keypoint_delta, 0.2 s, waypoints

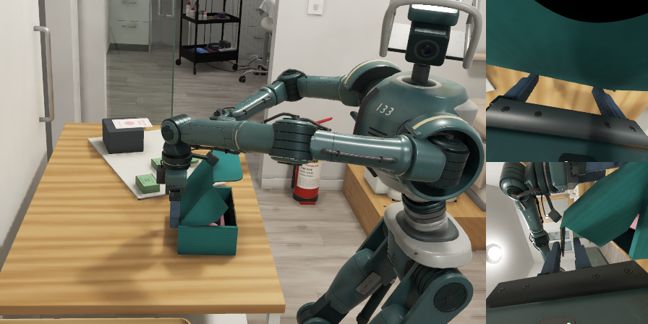R 2 602 1406, 7 0 -100, -12 99 -1, 24. L -108 708 1284, 0 100 1, 8 1 -100, 100. Base. Camera 1639, 3 40 91, 100 -8 0

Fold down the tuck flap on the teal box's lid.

R500500501499504501500496501 L500500500500500500501500500 B500500500
